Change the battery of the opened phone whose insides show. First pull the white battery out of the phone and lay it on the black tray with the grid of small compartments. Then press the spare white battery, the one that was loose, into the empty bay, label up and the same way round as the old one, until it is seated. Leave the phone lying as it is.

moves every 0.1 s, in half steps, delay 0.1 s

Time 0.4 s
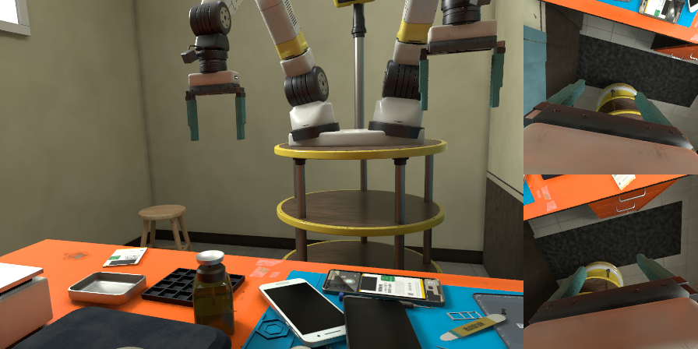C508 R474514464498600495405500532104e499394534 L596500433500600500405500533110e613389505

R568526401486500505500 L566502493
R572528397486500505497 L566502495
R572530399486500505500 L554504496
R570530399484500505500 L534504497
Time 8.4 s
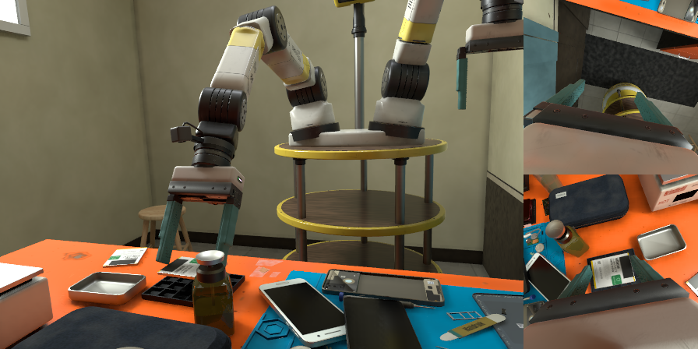C508 R466554381481585451406500535086e498450485 L610500432500600500405500533110e618389506

hold
hold
R500518498
R500530498500498500500
R498528498
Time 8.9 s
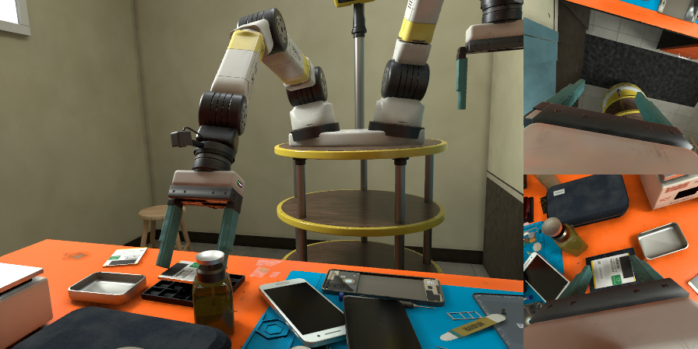C508 R467557381481585451406499535086e498452485 L610500432500600500405500533110e618389506

R498520498
R500516498
R498512498500500500510
hold
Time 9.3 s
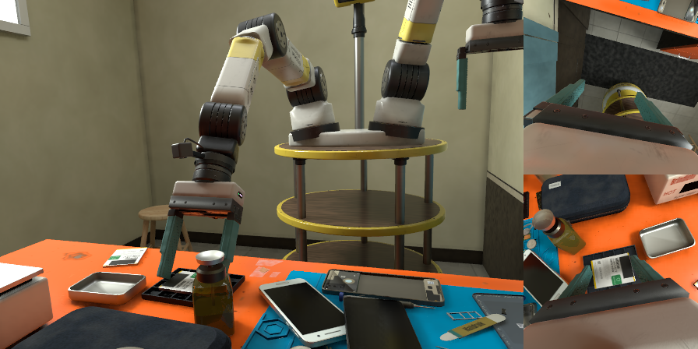C508 R467559381481585450406500534086e498454484 L610500432500600500405500532110e618389506

hold
hold
R500504498
hold
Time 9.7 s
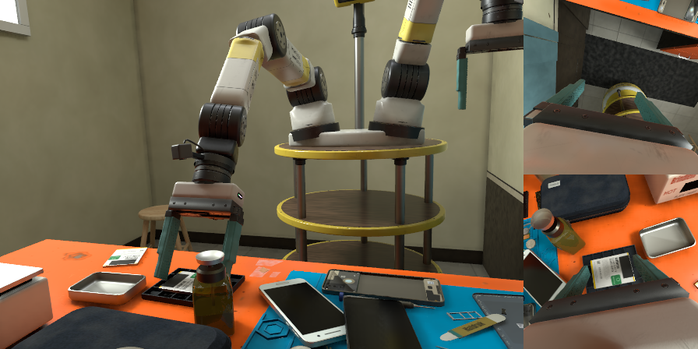C508 R467560381481585450406499534096e498454484 L610500432500600500405500532110e618389506

hold
hold
R498496498
R496484500500500498495
R486466511504494498500
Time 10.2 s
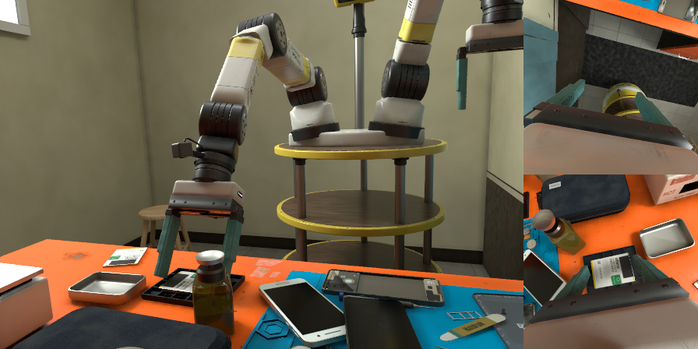C508 R466558381482585450406500534096e498453485 L610500432500600500405500533110e618389506

R473452525510486498488
R450454544514480495500
R429468563518478493483e412480560
R417484575518476495500e412494562
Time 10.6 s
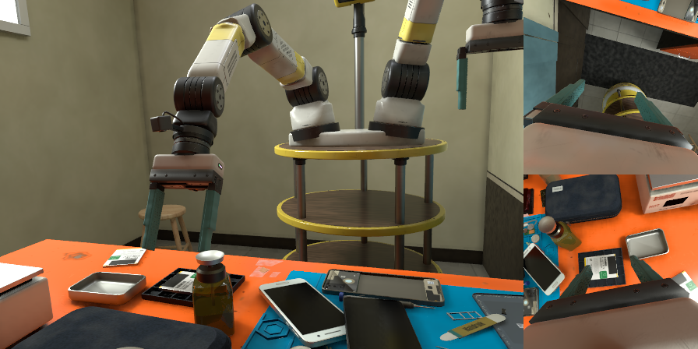C508 R456548391490590457402500522077e484447494 L610500432500600500405500533110e618389506

R415496578518476495500
R417508577518478495500
R417518575516478497500
R423530569516478499500
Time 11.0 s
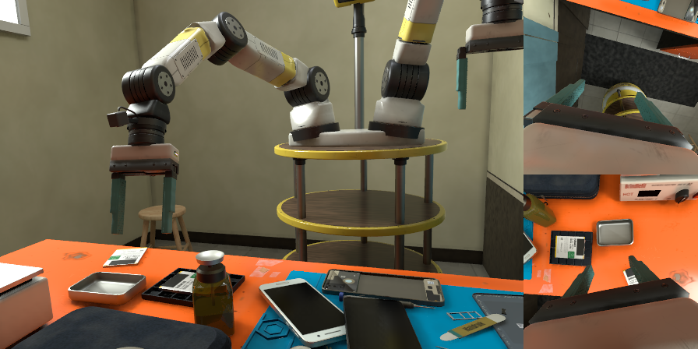C508 R437548408499595467400500504077e469451504 L610500432500600500405500533110e618389506

R434538559516480499497
R458540538512486500500
R477534519506492500500
R492520504504496500500
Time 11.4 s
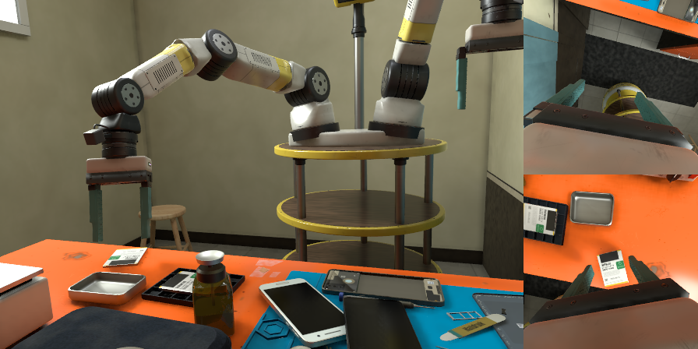C508 R427555418503597475400501492074e464460506 L610500432500600500405500533110e618389506

hold
hold
R500504498
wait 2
R504520500
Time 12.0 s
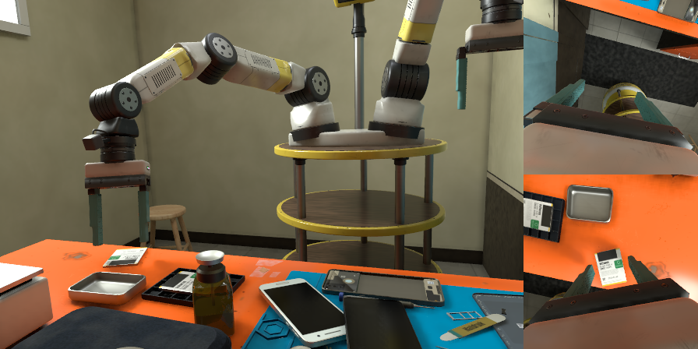C508 R427556418503597476400501492074e465461505 L610500432500600500405500533110e618389506

R506536500498502502500
R504536500
R500524500500500500500
R498516498
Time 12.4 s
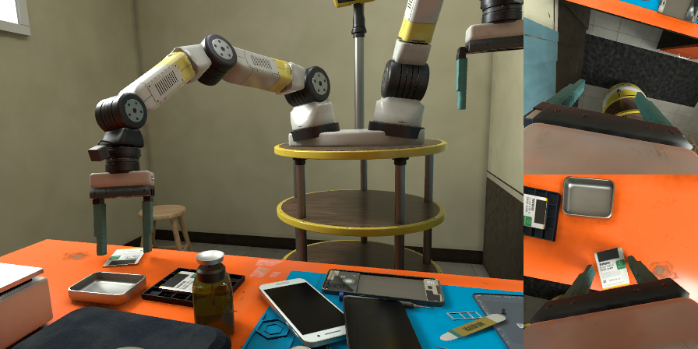C508 R428562418502597476400500492074e464462505 L610500432500600500405500532110e618389506

R498512496
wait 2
R500504498500500500460
R500504498500500500460
R498502498500500500460
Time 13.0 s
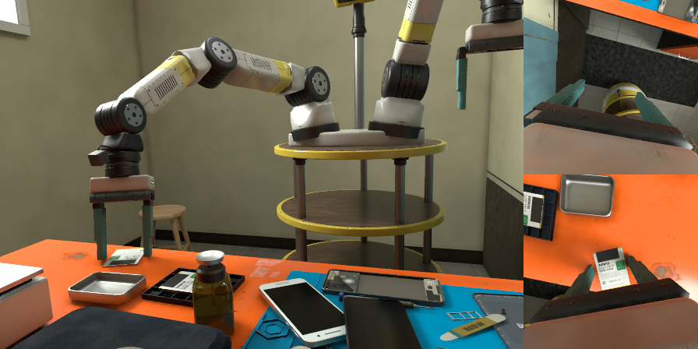C508 R428563418502597476400500492074e464464505 L610500432500600500405500533110e618389506

hold
R500504498500500500490
R500504498500500500490
R498502498500500500490
R498496498
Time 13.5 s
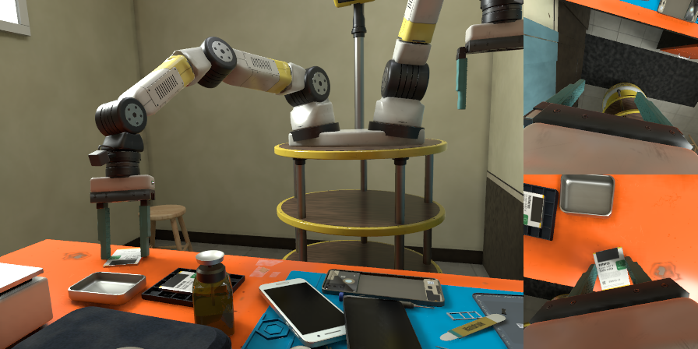C508 R428563418502597475400500492062e464463505 L610500432500600500405500533110e618389506

R500488498
R500484498
R500486498
R500494498
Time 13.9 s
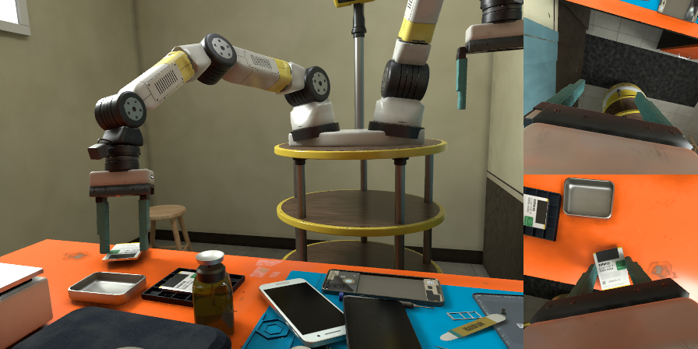C508 R428559418502597475400500492062e464461506 L610500432500600500405500533110e618389506

hold
hold
R506494494502512500500
R516486491502524500500
